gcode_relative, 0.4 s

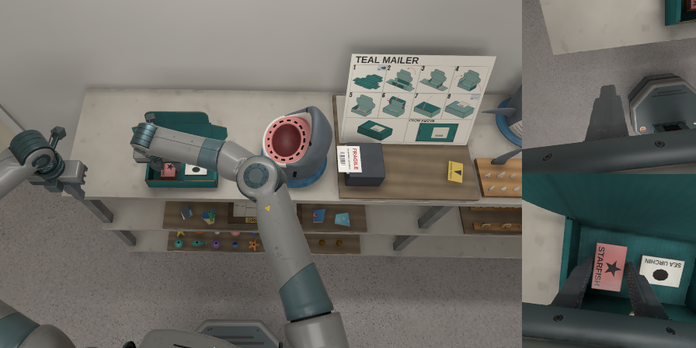R 675 186 35, 17 0 -99, 1 -100 0, 51. L 528 393 161, 0 -1 -100, 1 -100 1, 0. Base. Camera 96 -105 1230, 42 0 -91, 0 -100 0

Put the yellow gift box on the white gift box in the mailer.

T1 G91 G1 X-0.5 Y-1.5 Z31.8
T2 G91 G1 X0.0 Y0.0 Z0.0 A0.0 B0.0 C0.0 S0.4
